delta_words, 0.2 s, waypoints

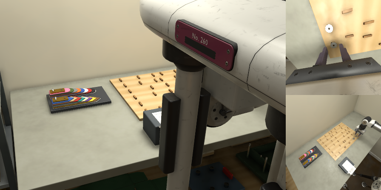R 393 556 1203, 0 100 -1, -37 1 93, 38. Base. Camera 620, 0 45 89, 100 -1 0

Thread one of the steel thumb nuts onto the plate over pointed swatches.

R right 1 away 1
